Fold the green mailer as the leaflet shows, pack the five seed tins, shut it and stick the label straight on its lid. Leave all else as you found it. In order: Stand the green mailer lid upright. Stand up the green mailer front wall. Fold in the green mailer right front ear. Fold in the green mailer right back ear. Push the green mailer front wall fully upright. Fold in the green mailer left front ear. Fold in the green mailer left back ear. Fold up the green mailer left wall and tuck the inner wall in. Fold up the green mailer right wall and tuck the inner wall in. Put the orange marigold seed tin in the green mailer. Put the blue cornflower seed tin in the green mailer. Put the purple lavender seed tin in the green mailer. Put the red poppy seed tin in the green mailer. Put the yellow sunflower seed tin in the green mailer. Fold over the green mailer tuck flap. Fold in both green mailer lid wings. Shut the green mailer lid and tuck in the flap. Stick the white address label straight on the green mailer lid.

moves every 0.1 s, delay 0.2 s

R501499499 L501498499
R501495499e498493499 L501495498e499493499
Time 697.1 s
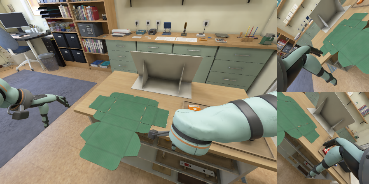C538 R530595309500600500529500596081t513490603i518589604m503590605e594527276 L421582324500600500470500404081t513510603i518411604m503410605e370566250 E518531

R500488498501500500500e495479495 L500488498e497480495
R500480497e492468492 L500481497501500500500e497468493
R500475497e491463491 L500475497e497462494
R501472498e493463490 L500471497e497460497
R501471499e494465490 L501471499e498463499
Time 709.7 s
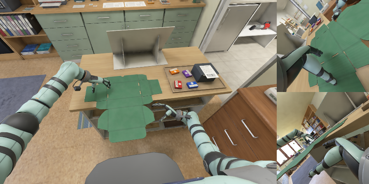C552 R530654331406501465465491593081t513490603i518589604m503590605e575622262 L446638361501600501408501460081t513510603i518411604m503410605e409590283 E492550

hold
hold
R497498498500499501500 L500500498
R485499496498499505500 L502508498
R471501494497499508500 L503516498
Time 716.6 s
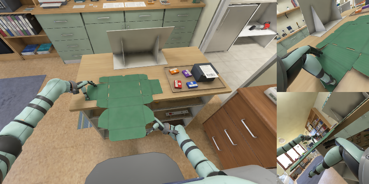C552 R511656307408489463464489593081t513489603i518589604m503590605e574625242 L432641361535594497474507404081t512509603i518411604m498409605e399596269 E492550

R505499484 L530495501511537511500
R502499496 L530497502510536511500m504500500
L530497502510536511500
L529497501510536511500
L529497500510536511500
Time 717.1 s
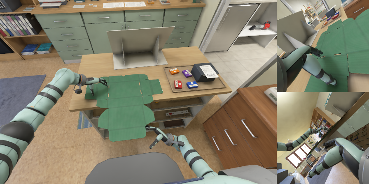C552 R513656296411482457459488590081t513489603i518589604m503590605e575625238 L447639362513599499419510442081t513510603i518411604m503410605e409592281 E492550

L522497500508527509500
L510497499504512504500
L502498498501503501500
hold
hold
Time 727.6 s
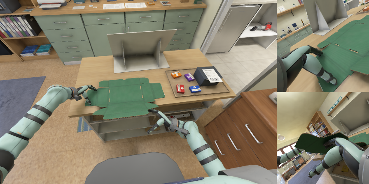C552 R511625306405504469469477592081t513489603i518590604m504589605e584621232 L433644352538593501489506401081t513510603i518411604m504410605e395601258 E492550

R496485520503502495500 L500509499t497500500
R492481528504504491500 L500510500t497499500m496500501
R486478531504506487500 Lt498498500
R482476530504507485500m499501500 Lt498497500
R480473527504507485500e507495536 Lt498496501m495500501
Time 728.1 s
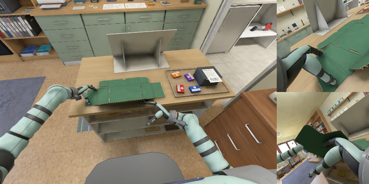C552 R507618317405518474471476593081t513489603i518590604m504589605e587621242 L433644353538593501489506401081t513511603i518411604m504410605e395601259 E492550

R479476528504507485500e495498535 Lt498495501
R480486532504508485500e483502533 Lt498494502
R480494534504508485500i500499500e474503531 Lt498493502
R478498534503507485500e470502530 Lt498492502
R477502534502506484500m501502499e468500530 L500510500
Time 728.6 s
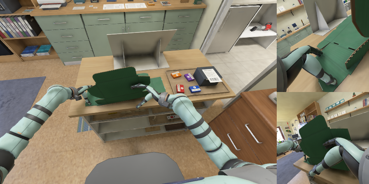C552 R496610333411545489476476594081t513489603i518589604m503589606e583621262 L433644353538593501489506401081t513510603i518411604m503410605e395601259 E492550

R478506533501506484500 Lt498494501
R479510532501507484500 Lt497495500
R479513530502506484500e478491528 Lt497496500m496502502
R481517529501505483500e484487530 Lt496496500
R484520527500505482500e486484531
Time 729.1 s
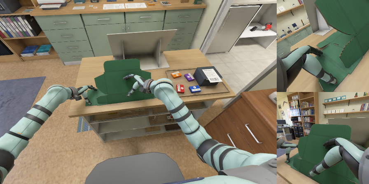C552 R485615350428569500480479596081t513489603i518589604m504589605e567618278 L433644352538593501489506401081t514509603i518411604m503409605e395601259 E492550

R485521525500505481500m499502500e490481532 Lm496503501
R487523522500504482500e489481530 Lm496504501
R490523519500503484500e487483524
R492523516499503486500e488484520 Lt495495501m496504501
R495516511498502490500e492488515
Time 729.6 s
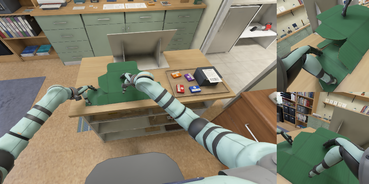C552 R479627362454589505482485597081t513489603i518589604m504589605e560609294 L433644353538593502489506401081t514509603i518411604m503409605e395601259 E492550

R498507505 Lt494495501m496505501
hold
hold
Lt493495500m496505501
hold
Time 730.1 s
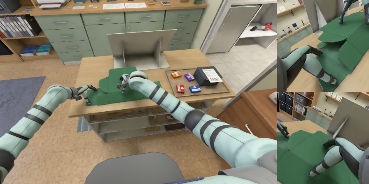C552 R478631364462592505482488598081t513489603i518589604m504590605e558606297 L433644353538593502489506401081t514510603i518411604m503409605e395601259 E492550

hold
Lt493495500m497506502
R499501502501500499500
R499503503507500497500m498501501 Lm497507502
R499505503511500496500 Lt492495500
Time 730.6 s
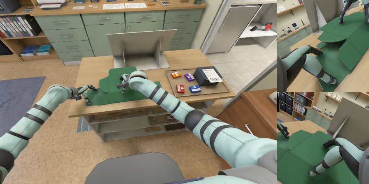C552 R478631365463593506482487597081t513489603i518589604m504590605e558606297 L433644352538593501489506401081t514509603i518411604m503409605e395601259 E492550

R499505503512501496500
R499505504508501498500m499499500 Lm498508502
R499505505504500499500m500499500
R499506505m500499500
R499507505m500499500 Lm498509502
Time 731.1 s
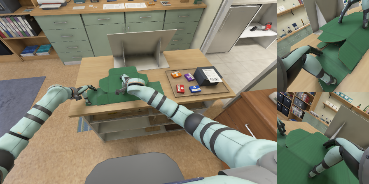C552 R478633366467592522482471594081t513487603i518589604m503590606e558608295 L433644353538593501489506401081t514509603i518411604m503409605e395601259 E492550

R499508506t499504501 Lt491495500
R499509506499500500500t498505502 Lm498510502
R499510506m501500499
R499512506499500499500t497508503m501500500 Lm498511502
R499513506499501499500t496510503 Lm499511502
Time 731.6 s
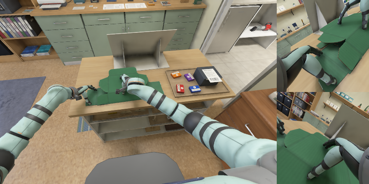C552 R477635368467592519481473595081t515484601i518589604m503589605e557607297 L433644353538593501490506401081t513509603i518411604m503408605e395601259 E492550

R499501502500500500500t495512503 L499501503500500500500m499512502
R499500501503500500500t495513504
R499502502t495512504
Rt496511503 Lt496497500
Rt495511503 Lt497497500m499503501
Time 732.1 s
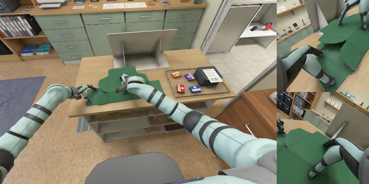C552 R478634367468593518481475595081t513487602i518589604m504591605e558606295 L433643353538593502490506401081t509507603i518411604m503415606e395601258 E492550

Rt497511502m499498500 Lt498497500m500502501
Rt497509502m499497500 Lt499498500
Lt500499500m500501500
Rt498508502 Lt500499500m500499500
Lt501499500
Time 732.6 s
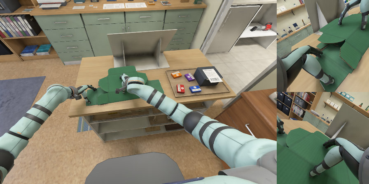C552 R477634367468593519481474595081t511491604i518589604m503590605e558607296 L433643353538593502490506401080t510506603i518411604m503415606e395601258 E492550

Rt499507502 Lt502499500m500498500
Rm500498501 Lm500497500
Lt503500501m500496500
Rt499506502 Lm500496499
Rt500506501 Lt503500500m500496499
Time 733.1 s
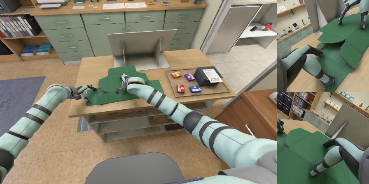C552 R478634367468593519481474595081t512491604i518589604m503590605e558607296 L433643353538593502490506401081t511506603i518411604m504413606e395601259 E492550

Rt500504501 Lt503500500
Rt500504501m500498500 Lm500499500
Lt503499500
Rt500503501
hold
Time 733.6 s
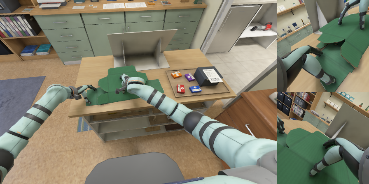C552 R478634367468593519481474595081t512492604i518589604m504589605e558607295 L433643353538593501490505401081t513506603i518411604m504410605e395601258 E492550

Rt500502500
Lm499501500
Rt500502500
Rt500502500
Rm499499501
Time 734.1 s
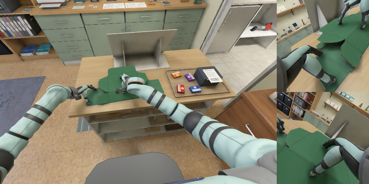C552 R478635367468593519481474595081t512491603i518589604m504589605e558607295 L433644352538593501490506401081t514506603i518411604m503410605e395601258 E492550

Rt500501501
Lt500499501
Rt500501500 Lm500502501
Rt501501500
Rt501500500 Lt499499500
hold
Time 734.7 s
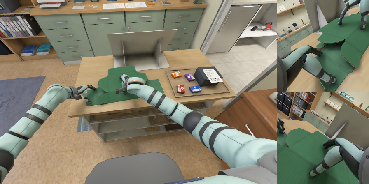C552 R478635367468593519481474595081t512490603i518589604m503589606e558607295 L433643352538593501490506401081t514506603i518411604m503410605e395601258 E492550

Rm500500499
Rt501501500
R501501499501501500500 L502503499
Rm499501500 L502506499
R500499502496498502500t501502500 L502508499t498499500
R499495507487494505500 Lm499502500
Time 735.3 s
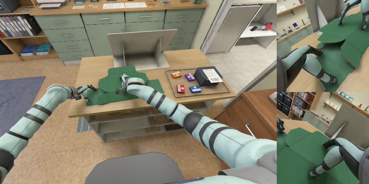C552 R478635367468593520481473594081t513490603i518589604m504590605e558607295 L433644353538593502490506401081t515506603i518411604m504410605e395601258 E492550

R501489506487493507500t500502501 L502508499
R503482498494495510500t499499501m500499501 Lt497499500
R507478490498497513500t499498500
R511476484499497515500 Lt496498500
R513476481499496517500 Lt495498500
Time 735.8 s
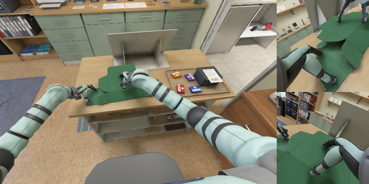C552 R478628366453588504476483596081t513490604i518589604m503590605e563604298 L433644353538593501490506401081t515507603i518411604m504411605e395601258 E492550

R515478478499495518500m500499500 Lm498502501
R517480476498495518500
R519482474497494518500 Lt494498501
R521484473497494517500e539499482 Lm498502502
R523488472497494516500 Lt494498500
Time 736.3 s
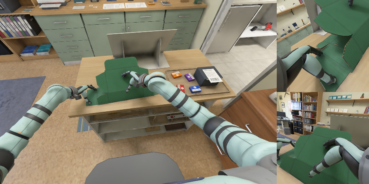C552 R486616354428569497474477594081t513490603i518589604m503589606e580608289 L433644353538593501490506401081t515507603i518411604m504410605e395601259 E492550

R523492470497493516500
R523495469497492516500m501501499 Lm498501501
R521498469497492515500 Lt494498500
R520503471496493514500m500501500e534481487 Lt494498500
R519507474495494513500e514506470
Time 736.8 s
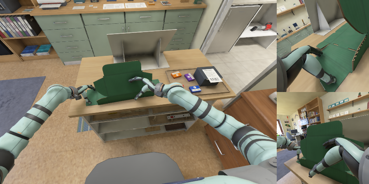C552 R498611337412545484469474592081t513490603i518589604m504589605e602603280 L432644353538593502490506401081t514506603i518411604m503410605e395601259 E492550

R517507476495494513500
R515511478496494513500
R514519483496494511500
R510518490497496508500 Lt494498500
R504509496
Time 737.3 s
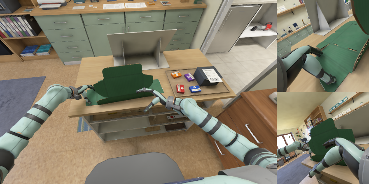C552 R508617325407523471465474590081t513490603i518589604m503590605e601612260 L432644353538593502490506401081t514506603i518411604m503410605e395601259 E492550

hold
hold
Lm499502501
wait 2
Lm499502500
hold
Lm500502500
hold
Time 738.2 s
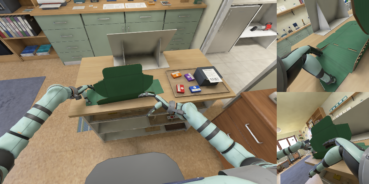C552 R509620323407519470465474590081t513490603i518589604m503590605e599614257 L432644353538593502490506401081t514507603i518411604m503410605e395601259 E492550

Lm500502501
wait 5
L501508498500501500500m499502502
hold
Lm499503502
hold
hold
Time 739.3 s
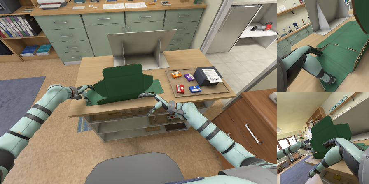C552 R509620323407519470465474590081t513490603i518589604m503590605e599614257 L432644353538593502491506401081t514506603i518411604m503410606e395601259 E492550

Lm499503501
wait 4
Lt495498500m499503500
hold
hold
hold
Lt495498500m499504501
hold
R499503504501501489500 L501496502500502501500
R497508509501503473500 L500481507500503502500
R498507510502504470500 L502476515501506505500t499501501m500501501
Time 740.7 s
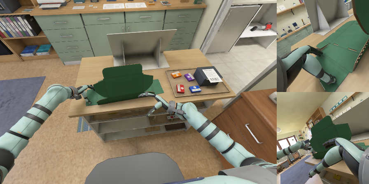C552 R509620323407522470465475590081t513490603i518589604m503590605e602612259 L433644353537593501490505401081t513506603i518411604m503410605e395600259 E492550

R502504507503503477500e523452545 L505485520501511509500t503504501m501498500
R502502505503502480500e501489515 L506492522501513511500
R500504505502503478500e488511503 L506493523501513512500t503503499m501498499
R498507507502504472500e481513510 L507493532501517516500
R497510510503505467500e476507524 L509494542501521520500t500502500
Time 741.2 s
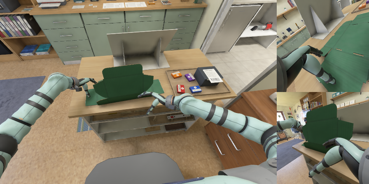C552 R509626327426563476461489591081t513490603i518589604m503590605e611597276 L434637362524597496472503404081t512509604i518411604m503411606e399593272 E492550

R497515513503505469500e474503529 L511498543502521521500
R497520514502504474500e473503525 L511503537504519522500
R498524511501502484500 L507510522509511523500
R499524507 L504516507513503521500
R498515503 L503516498510501513500
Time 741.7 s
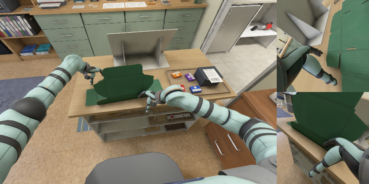C552 R509636334465592484466504594081t513490603i518589604m503590605e598600286 L437637382485599498442490419081t512511603i518411604m504410605e421580293 E492550

R498504502 L502512494
R499500502 L501507491
R500499502 L501502489
R502499502501498499500 L498501483
R505499502501496499500 L494501476500500499500
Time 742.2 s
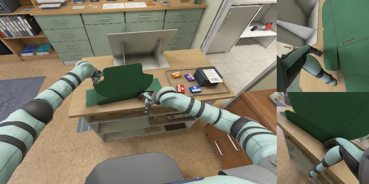C552 R508642337467593484466505594081t513490603i518589604m503590605e597601287 L438644382470595509442490419081t512511603i517410604m504410605e418585291 E492550

R508498500501494498500 L491501469499501498500i502502501
R511498499501492497500 L491500464
R513499501501491497500 L492500460499501498500m500501501
R514499502501491497500 L493501458499501498500i502503501
R514499502502491497500 L496500457498501498500
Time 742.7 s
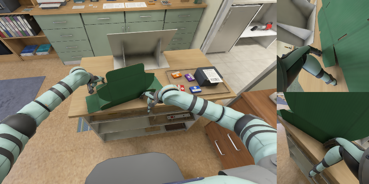C552 R513642338472594482457504590081t513490603i518589604m503590605e601596289 L435644367472595510441491420081t512511603i518410604m504410605e403591277 E492550

R514499503502490497500 L499500457498501498500
R514499504502490497500 L502501457498501498500
R514498504502490497500 L505501457498501498500
R513498505502490497500 L508500458498502498500i500502501
R513499506501489498500 L510500460497504498500m500499499
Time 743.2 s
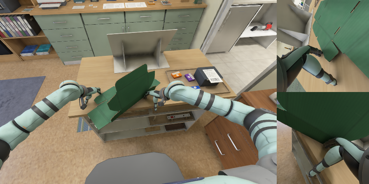C552 R521642340481596482441504581081t513490603i518589604m503590605e606589291 L435644345476596510439493421081t512511603i519411604m504411606e391595260 E492550

R511499506501489499500 L510500465497505498500
R508498506501490499500 L509500471498504498500
R505498504500493499500 L507500480498503499500
R503499503500496499500 L504500488498502499500
L502500493i501500500
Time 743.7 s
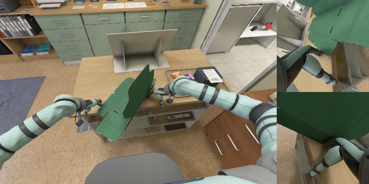C552 R527642344488597481427504568081t513490603i518589604m503590605e607584293 L440644327480597510434494425081t512511603i518412605m503410605e386595250 E492550

L501500497
Li501500500m500501501
hold
Li501499500
hold
R500498498
Li501499499m501501500
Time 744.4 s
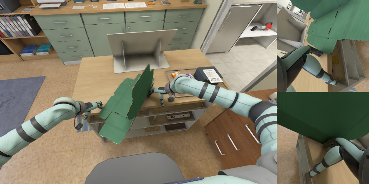C552 R527642344489597480425505566081t513490603i518589604m503590605e607584294 L441644325481598509433494426081t512511603i518412605m503410605e386595249 E492550

hold
R501499499
Li500499500
hold
hold
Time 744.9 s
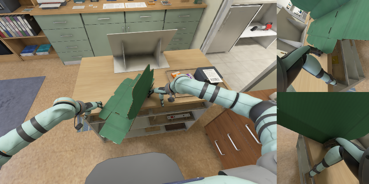C552 R527642344489597480425505566081t513490603i518589604m503590605e607584294 L441644325481598509433494426081t512511603i518411604m503410605e386595249 E492550

Lm501502501
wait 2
R496497504501496500500 L500500491499502500500i500500499
R493497510501491499500 L500500483499504499500i500501499
R492497512501489499500 L502501479498505499500i500502500m502503500
R493497514501489499500 L504502478498505498500i500501501
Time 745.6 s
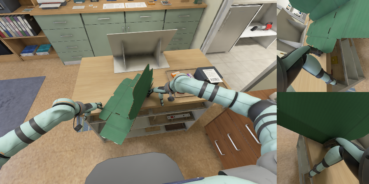C552 R526642346491598480421505561081t513490603i518589604m503590605e604584296 L441644322482598509431494428081t512511603i518411604m503410605e384594247 E492550

R491498516502488499500 L506502476497506498500
R488498517502486499500 L507502475497507498500i500499500
R484498518502484499500 L509501475497507498500i500499500m500500501
R482499517503484499500 L511499476497508498500m499499500
R481499515503484499500 L514498478497510498500m499498500
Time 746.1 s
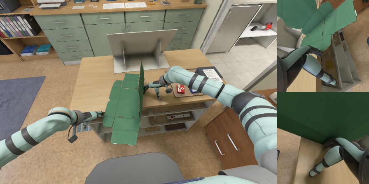C552 R520641355497598481408505539081t513490603i518589604m503590605e592584304 L445645309487599508423494437081t512511603i518411604m505412605e381592241 E492550

R480498513503483499500 L516499479497510498500
R480498511503483499500 L517499482498510499500
R481498509503485500500 L517499484498510499500
R482498507502486500500 L518498486498510498500
R483498505502486499500 L519498488498509498500
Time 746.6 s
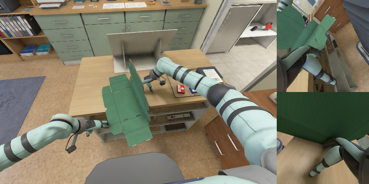C552 R509641363503599486400504509081t513490603i518589604m503590605e573583312 L454645299491599506412494453081t512511603i518411604m504410605e381592241 E492550

R485498503502488499500 L517499492498507499500
R489499502502491500500 L514499494498506500500
R493498501502495500500i500500501 L509498496
R497498499501498500500 L505498498499502500500
hold
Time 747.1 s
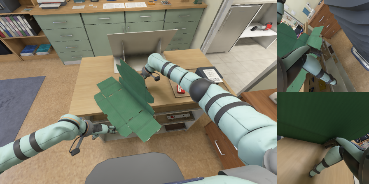C552 R502641365506599489401505489081t513490603i518589604m503590605e559581314 L462645295493600504407494464081t512511603i518411604m504410605e384594245 E492550

R501498499
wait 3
Ri500501500
L501499499
L502499499
R502498498
hold
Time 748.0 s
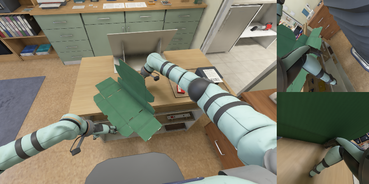C552 R502641365506599490401505488081t513490603i518589604m503590605e559581315 L462645295493600503406494465081t512511603i518411604m504410605e384594246 E492550

hold
hold
R515484506t500507501i500494501m500494500 L495482497
R531472510500500501500t500513501i500489501m500489500 L490468499500499500500
R541474496502503506500i500489500m500488500 L487472514500494499500
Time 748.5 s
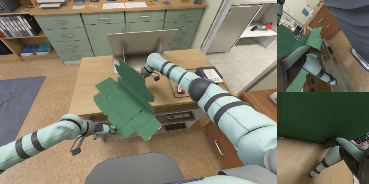C552 R505639366506599490401505489081t513491603i518587605m503589605e561580315 L462642294493600503406494465081t512511603i518411604m504410605e383592246 E492550

R546481477504506511500t500509501i500493499m500488500 L485482531499488499500
R550484465504507513500t500505499i500492499m500488500 L484487541498486500500e501494516
R552485459504507513500t500503498i500489500m500488500e577507455 L483490547498485500500
R545488452503507513500t500507499i500488500m500488500 L482492550499484499500
R535492444502507514500t500510500i500489500m500495500 L481492550499485499500
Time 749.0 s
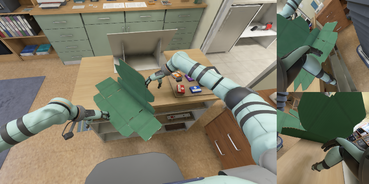C552 R528628355488599498401488498052t513505605i518570605m503569605e599583301 L452632311494600499415494447081t512511603i518411604m504410605e380585252 E492550

R521497438502507513500t500511500i500495500m500494500 L482493550499485500500
R509502435501507512500t500501500m500498500 L484494550499484500500
R498505435500507512500t501508499i500493499m500494499 L493496551499484500500
R488505437500507512500t500502500i500499500m500498500 L506499551500485501500
R472506446500506511500t500504500 L515502551500486501500
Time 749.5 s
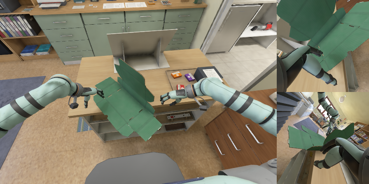C552 R538627323466594506407466511033t513515604i518560605m503560605e624585268 L444630340496600493434493425081t512511603i518411604m504410605e387583267 E492550

R455506459500504509500m500501500 L520503550500487501500
R444505468501502507500i500501500e475538491 L521504549500487502500
R440504472501502507500e464547488 L521504549501486502500
R442505474501503507500e456548481 L519506545501487501500
R446507474501503506500e453543476 L518508539501489501500
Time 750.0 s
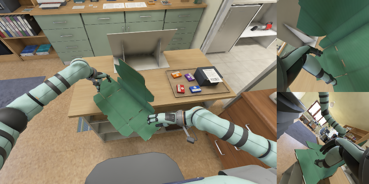C552 R513631301452587510415451518029t513518604i518560605m503559605e615602254 L454632368497599490456489411081t512511603i518411604m504410605e409582287 E492550

R461515480501502504500e464528480 L513514526501493501500
R480524489e481513490 L508520512
R492524497e493504499 L504519503502499501500
R499518502e499501505 L500515499
R502509504 L497508496
